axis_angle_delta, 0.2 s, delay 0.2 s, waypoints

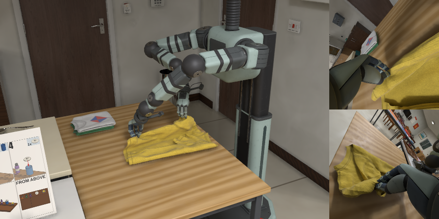R 293 -20 110, 0 1 -100, 59 81 0, 0, tips 13 31 105, 18 42 105, 4 41 106, -11 38 102. L 544 -13 59, 0 1 -100, -30 95 1, 0, tips 14 -39 102, 18 -50 106, 1 -44 104, -11 -41 102. Base. Camera 964 1368 832, -34 -85 -41, -92 39 -3

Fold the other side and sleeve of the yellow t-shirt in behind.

right position: -0.1 1.2 0.2; rotation: 0.00 -0.13 -0.99 1.0; thumb: 0.4 3.7 -2.1; index: -0.3 -2.3 -1.3; middle: 0.0 -1.1 -0.7; ring: 0.0 0.0 0.0
left position: 0.1 0.4 0.1; rotation: -0.52 -0.42 0.75 0.5; thumb: 0.3 -2.5 -1.6; index: -0.2 2.3 -1.1; middle: 0.3 0.8 -0.4; ring: 0.0 0.0 0.0
base: 0.0 0.1 0.0
